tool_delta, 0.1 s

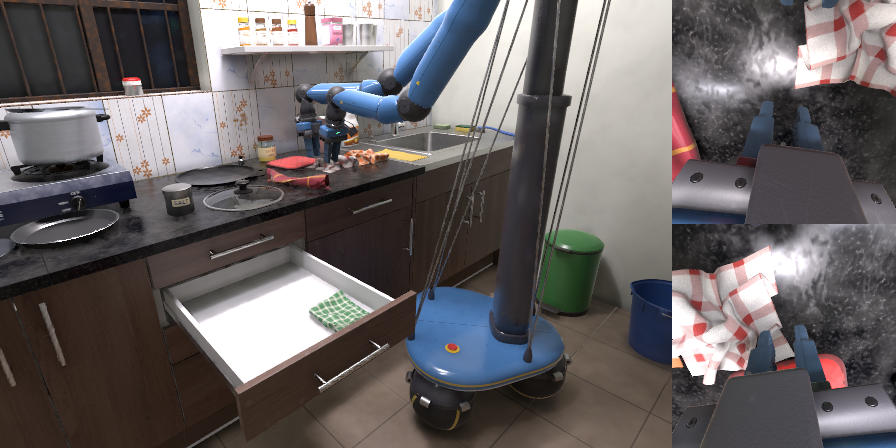R -99 317 1541, 9 99 -9, -72 0 -70, 23. L -30 318 1447, -14 97 20, 81 -1 59, 24. Base. Camera 1182, -1 37 93, 100 4 0

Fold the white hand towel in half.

R477494497502498484500 L518515506503501487500 B500500500
